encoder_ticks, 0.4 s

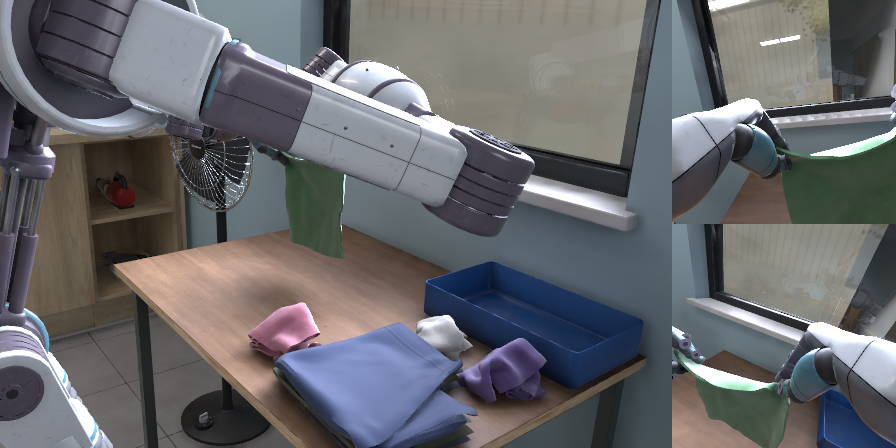R joints 79 34 -74 125 28 -73 85, 615 99 342, 17 38 -91, 96 14 24, 0, tips 20 46 154, 28 60 154, 6 60 153. L joints 16 77 -27 135 -12 -45 113, 594 305 294, 59 -33 -74, -81 -32 -50, 0, tips 20 -46 154, 28 -63 155, 7 -60 154. Torso joints 537. Base. Camera -205 -988 619, 56 77 -31, 81 -59 2
2944,2435,1207,3474,2361,1217,3012,0,20,46,154,28,60,154,6,60,153,2226,2925,1739,3583,1915,1531,3331,0,20,-46,154,28,-63,155,7,-60,154,537,0,0,2048

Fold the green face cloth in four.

2905,2458,1205,3491,2356,1273,3007,0,25,76,141,29,41,146,7,53,150,2280,3009,1706,3577,2076,1629,3195,0,25,-77,141,29,-43,146,7,-51,149,538,0,0,2048
